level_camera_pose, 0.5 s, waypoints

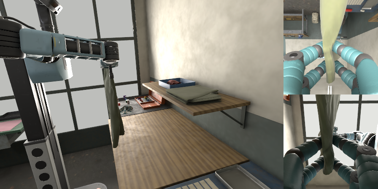R -178 29 805, -26 21 94, -96 0 -27, 0, tips 20 -8 132, 19 8 133, -19 1 130, -19 -13 130. L -265 29 1124, 23 43 -87, 97 0 26, 0, tips 19 5 132, 19 -8 132, -19 -8 133, -19 8 133. Base. Camera 589, -2 25 97, 100 8 0
R456507451474521594404500473000t500500500i500500500m500500500r500500500 L434507531523543413597500526000t500500500i500500500m500500500r500500500 B500500500

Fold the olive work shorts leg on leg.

R454507451474521594404501473000t498524486i500464475m500471478r500531482 L433507531t499476485i500536476m500537474r500464475 B421500500
